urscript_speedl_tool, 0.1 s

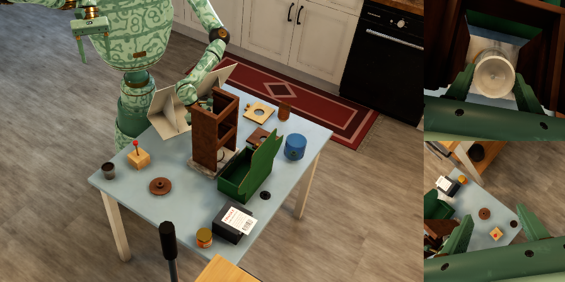R -361 774 1121, 14 84 -52, -97 0 -26, 67. L -5 1252 1267, 44 84 -32, -58 0 -81, 58. Base. Camera 1402, 1 72 70, 100 -1 0

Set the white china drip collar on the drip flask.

speedl(in_tool([0.000, 0.000, 0.000, 0.00, 0.00, 0.00]), a=5) # right
rq_move(99) # right
speedl(in_tool([0.011, 0.001, 0.024, 0.00, 0.00, 0.00]), a=5) # left
rq_move(144) # left
set_base([0.000, 0.000, 0.00])
